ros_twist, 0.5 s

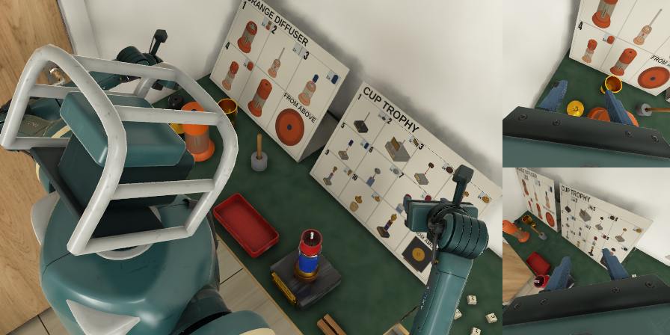R 559 -107 1115, 42 60 -68, 82 -58 0, 59. L 397 602 948, 65 21 -73, 31 -95 0, 68. Base. Camera -41 -436 2021, 32 51 -80, 84 -54 0

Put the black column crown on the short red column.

right_twist: {linear: {x: 0.000, y: 0.000, z: 0.000}, angular: {x: 0.00, y: 0.00, z: 0.00}}
right_gripper: {position: 0.059}
left_twist: {linear: {x: -0.032, y: 0.105, z: -0.187}, angular: {x: -0.02, y: 0.02, z: 0.49}}
left_gripper: {position: 0.068}
cmd_vel: {linear: {x: 0.000, y: 0.000}, angular: {z: 0.000}}
